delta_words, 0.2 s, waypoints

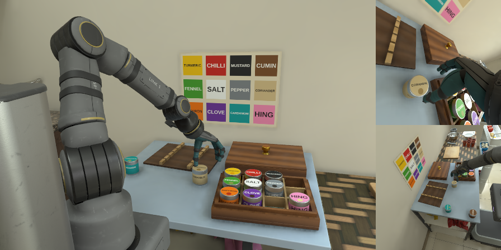R 49 396 869, 0 100 0, 88 0 47, 68, tips 12 -1 105, 18 80 105, 4 79 105. Base. Camera 478, -1 30 95, 100 3 0

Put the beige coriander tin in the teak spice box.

R left 25 down 8 away 9 tipaway 0 open 1t500500500i500500500m500500500 B500500500
